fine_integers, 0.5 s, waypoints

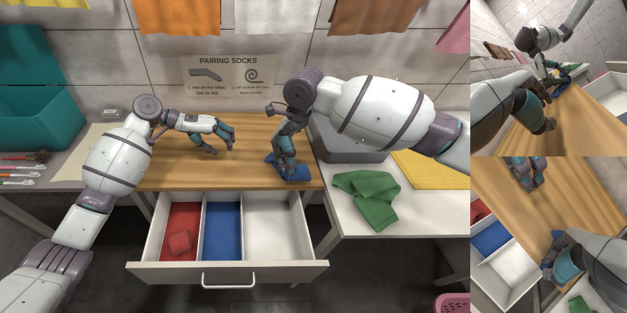R 620 -165 895, -62 -20 -76, 72 24 -65, 7, tips 21 43 153, 30 70 155, 6 72 154. L 708 47 899, 0 -50 -87, 0 87 -50, 36, tips 21 -30 153, 30 -86 154, 6 -86 154. Base. Head 0 48. Camera 209 0 1408, 67 0 -74, 0 -100 0
61994,-16507,89456,-15314,-21230,7817,738,2131,4315,15279,2960,6978,15459,570,7208,15447,70803,4711,89856,-46,30311,-8139,3588,2134,-2981,15300,2997,-8616,15446,590,-8604,15449,0,0,0,-3,8366

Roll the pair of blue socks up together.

62086,-16439,89580,-15181,-21113,8111,441,2131,4510,15256,2955,6842,15420,572,7140,15426,70758,4658,89898,-43,30305,-8150,3609,2146,-2946,15306,3000,-8610,15449,589,-8598,15453,-12,-1,-1,-3,8347
